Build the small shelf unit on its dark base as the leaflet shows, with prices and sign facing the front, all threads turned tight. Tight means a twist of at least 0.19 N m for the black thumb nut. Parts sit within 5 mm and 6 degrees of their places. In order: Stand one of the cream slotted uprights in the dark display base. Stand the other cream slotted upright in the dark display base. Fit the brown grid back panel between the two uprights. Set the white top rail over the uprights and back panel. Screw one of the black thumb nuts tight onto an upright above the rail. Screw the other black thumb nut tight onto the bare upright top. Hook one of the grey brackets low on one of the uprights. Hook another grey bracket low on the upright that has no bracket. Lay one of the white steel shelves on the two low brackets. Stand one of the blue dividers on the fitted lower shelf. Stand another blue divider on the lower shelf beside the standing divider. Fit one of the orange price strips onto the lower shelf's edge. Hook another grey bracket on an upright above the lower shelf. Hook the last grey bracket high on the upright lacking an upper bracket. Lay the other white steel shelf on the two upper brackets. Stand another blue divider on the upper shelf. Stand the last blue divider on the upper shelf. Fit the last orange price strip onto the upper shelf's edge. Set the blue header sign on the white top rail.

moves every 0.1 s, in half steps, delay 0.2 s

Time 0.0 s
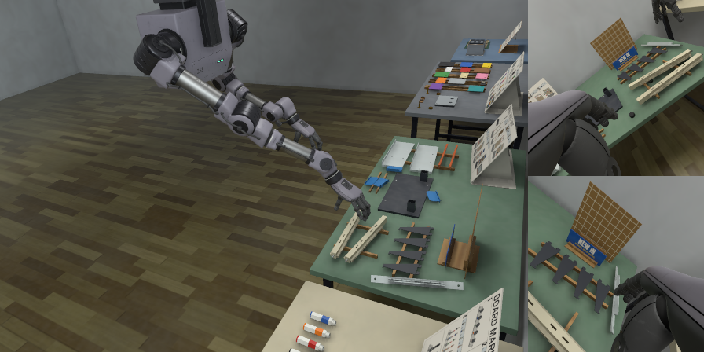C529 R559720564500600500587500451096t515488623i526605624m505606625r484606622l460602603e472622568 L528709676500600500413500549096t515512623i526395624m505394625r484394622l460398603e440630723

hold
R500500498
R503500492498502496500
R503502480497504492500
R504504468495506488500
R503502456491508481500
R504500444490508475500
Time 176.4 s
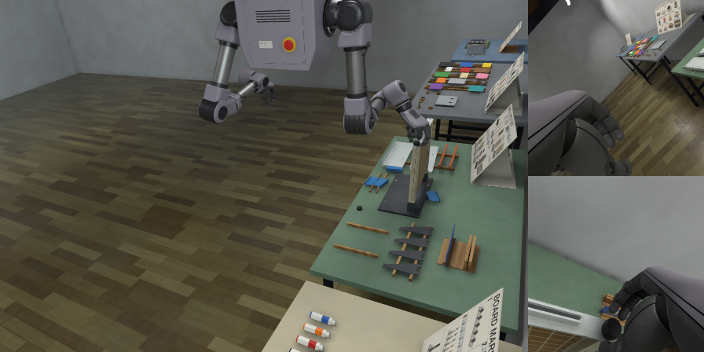C529 R638688630499600500572500431036t515521624i523572625m505572625r489540564l473538558e569641585 L491665728504596527442524422025t515473624i522433625m505434625r489460566l473462559e438632625

R500498500500390500500
R500500500502390500500
R500500500502390500500
R500498502502392500500
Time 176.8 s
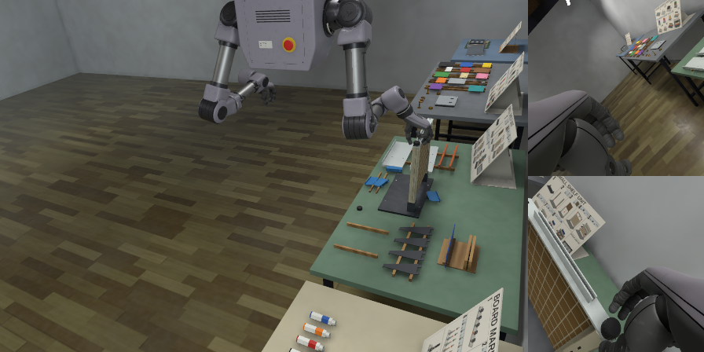C529 R638688630499600499600501501036t515521624i523572625m505572625r489540566l473538559e565637566 L490665728504596527442524422025t515473624i522433625m505434625r489460566l473462559e438631625

R498498502502392500500
R498498500502392502500
R500498500502396502500
R500498502502398502500
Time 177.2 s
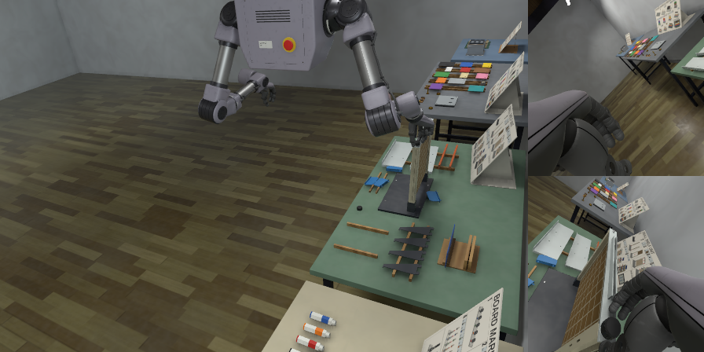C529 R638688630500600498570501572036t515521624i523572625m505572625r489540566l473538559e580624545 L490665728504596527442524422025t515473624i522433625m505434625r489460566l473462559e438631625

R500500500502402502500
R500500500502402502500
R502498500500404502500
R500498500500400502500
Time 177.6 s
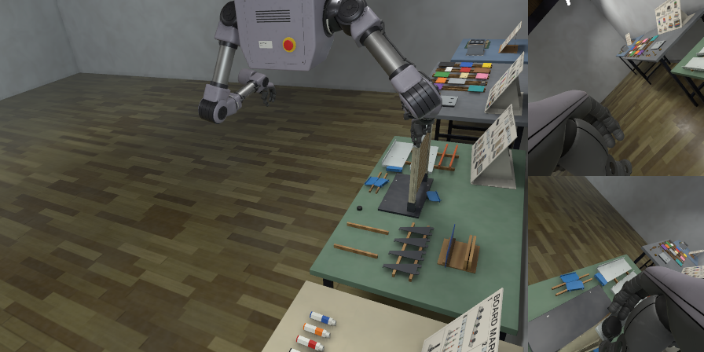C529 R638688630501600499504501600036t515521624i523572625m505572625r489540566l473538559e604608538 L491665728504596527442524422025t515473624i522433625m505434625r489460566l473462559e438631625

R498496502502396504500t500502500i500498500m500498500
R498496502502394504500t500506500i499494500m500494500
R498496504500410502500t500509500i499491500m500491500
R498498502500446502500t500509500i500496500m500496500
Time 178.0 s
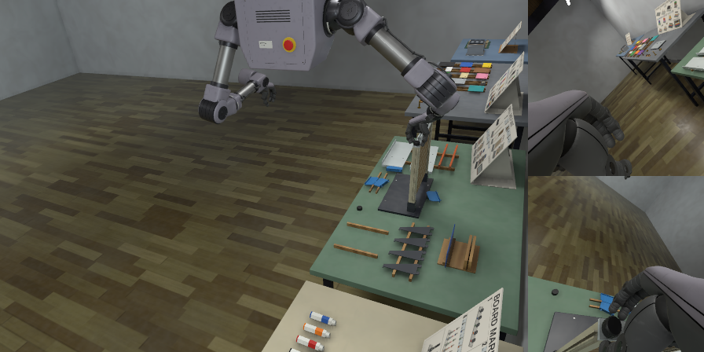C529 R638688629501600499437501577034t515522624i523571625m505571625r489540566l473538559e618605547 L490665728504596527442524422025t515473624i522433625m505434625r489460566l473462559e438632625

R500500500498498502500t500503500i500495500m500496500
R502502498498554502500t501500500i500498500m500499500
R500502500500590500500t501506498i500494498m500496498r500500498l500500499
R500502498500604500500t502515495i499493497m500494497r500500497l500500497
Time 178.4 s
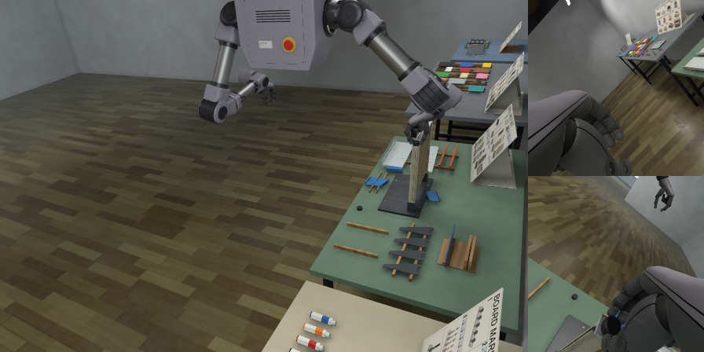C529 R638688630501600499420501560021t514529624i522565626m505564625r489540566l473538559e618613555 L490665728504596527442524422025t515473624i522433625m505434625r489460566l473462559e438632625

R500500500500604500500t502516495m500493497
R500498502502600498500t502516495i499492498m500492498r500500497l500500498
R498498502504600498500r500500497l500500498
R498498502502602498500l500500498
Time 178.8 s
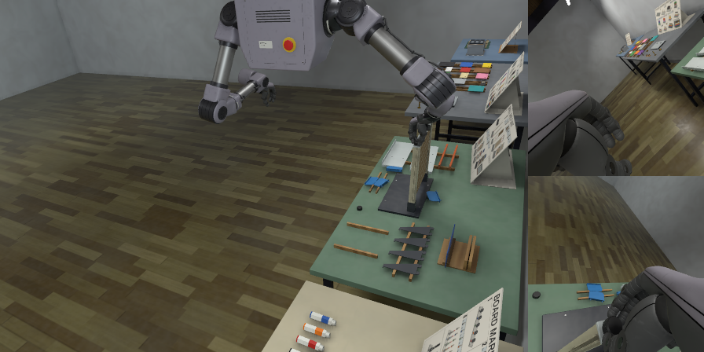C529 R638688629500600498480502598017t515531623i522563624m505563624r489540563l473538556e616604543 L491665728504596527442524422025t515473624i522433625m505434625r489460566l473462559e438631625

R500498502500602498500r500501497l500500498
R500498502500606498500
R502498502500608496500m500493497r500501497l500501498
R502498502500610496500
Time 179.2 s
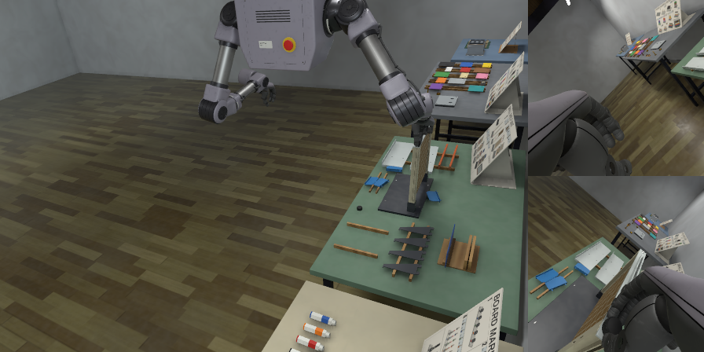C529 R638688630499600499551502586017t514530623i522562625m505562625r488541559l473538554e595614538 L490665728504596527442524422025t515473624i522433625m505434625r489460566l473462559e438632625

R500498502500610498500
R500498500498608498500r500501499l500501498
R502498500498608498500
R500498502498608498500
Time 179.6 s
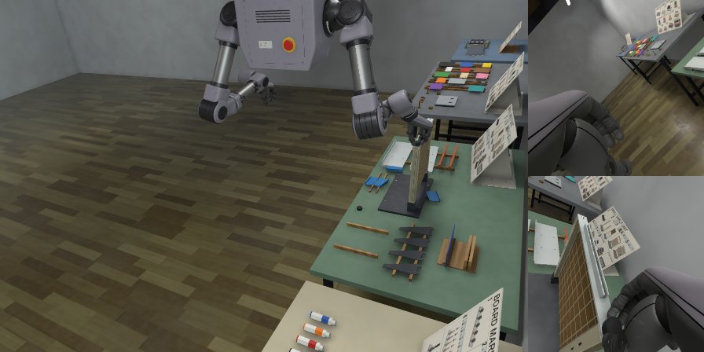C529 R638688630499600500597501525017t514530623i522562625m505562625r488541557l473539552e571630552 L490665728504596527442524422025t515473624i522433625m505434625r489460566l473462559e438632625

R500498500498608500500
R500498502498610500500
R500498500498604500500t502512497i500494499m500495498r500501500
R500498502498568500500t501504499i500498499m500498499r500501500
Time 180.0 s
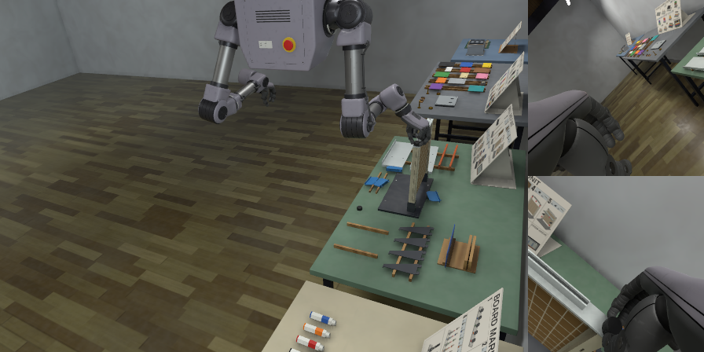C529 R638688629499600501586501449017t514530623i522562625m505562625r488542556l472540551e565639575 L490665728504596527442524422025t515473624i522433625m505434625r489460566l473462559e438632625

R500498500498532500500t500499500i500501500m500501500r500499500
Rr500499500
R500498500i500501500m500501500
Rt500499500i500501500m500501500
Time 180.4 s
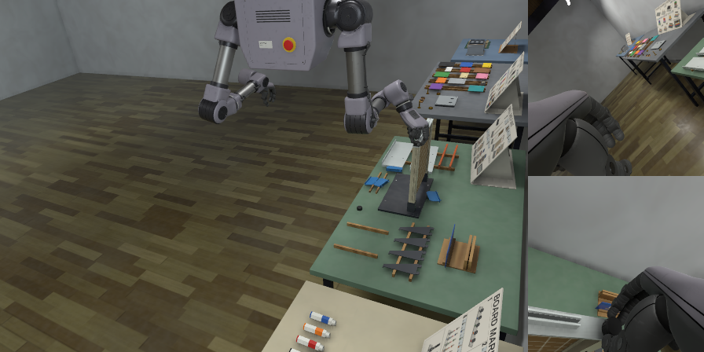C529 R638688630500600500558500419020t514528624i522564625m505563625r488542556l472540551e570641587 L490665728504596527442524422025t515473624i522433625m505434625r489460566l473462559e438631625

Rt500497500i500503500m500503500
Rt501493500i501507500m500507500r500499503l500499503
Rm500507500r500499505l500499504
Rr500499505l500499505
R500500500500494500500i500502500r500499506l500499505
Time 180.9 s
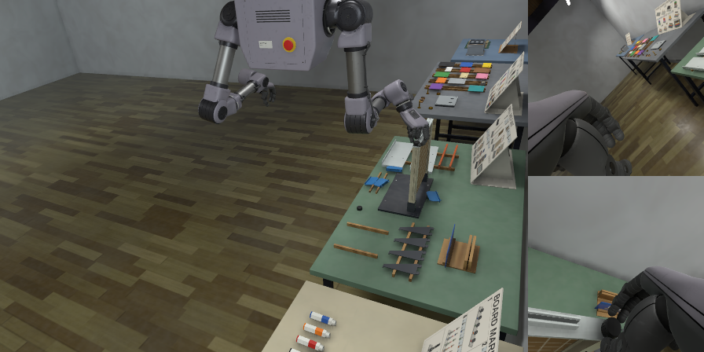C529 R638688630500600500558500419030t515524624i522569625m505569625r488541558l473539552e571641588 L490665728504596527442524422025t515473624i522433625m505434625r489460566l473462559e438631625

R500500500500458500500r500499505l500499504
R500500498500418500500l500499503
R498502498500396500500t500500501
R500500500500392500500l500500501
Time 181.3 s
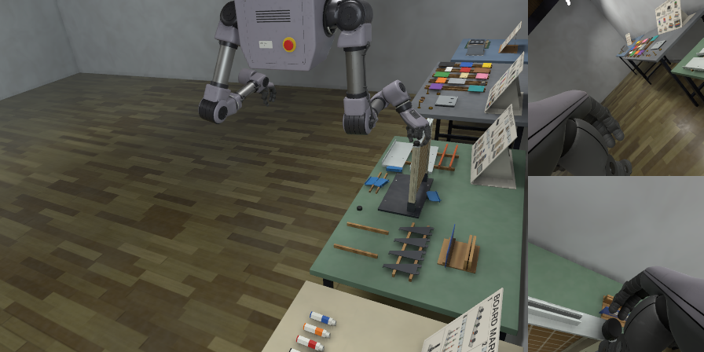C529 R638688630500600500573500432036t515521624i523572625m505572625r489540565l473538558e569641585 L491665728504596527442524422025t515473624i522433625m505434625r489460566l473462559e438632625

R500500500502390500500
R500500500502394500500
R498498500502392500500
R498498502502394500500
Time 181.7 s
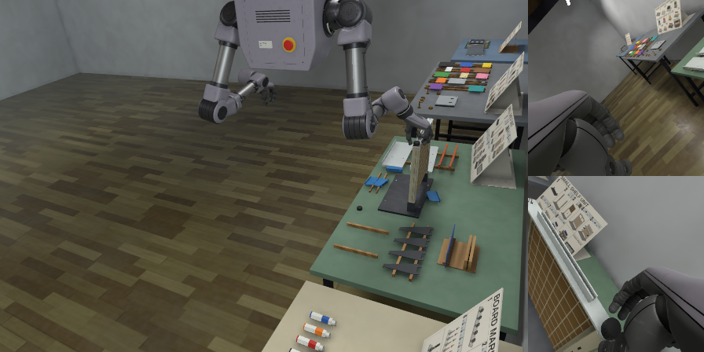C529 R638688630499600499600501504036t515521625i523572625m505572625r489540566l473537559e565636565 L490665728504596527442524422025t515473624i522433625m505434625r489460566l473462559e438631625

R500498500502392500500
R500500500502392502500
R500498500502392502500
R498498502502394502500
